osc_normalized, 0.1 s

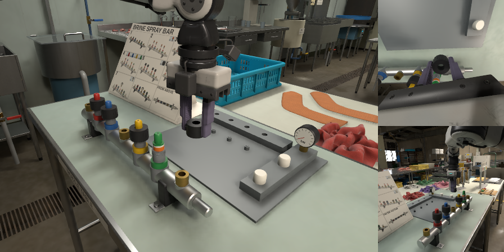R 615 -69 129, 0 0 -100, 1 -100 0, 37. Base. Camera 262 -335 351, 70 56 -45, 63 -78 1

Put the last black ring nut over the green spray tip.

[-0.055, 0.017, 0.040, 0.006, 0.003, 0.255, 0.57, 0.000, 0.000, 0.000]
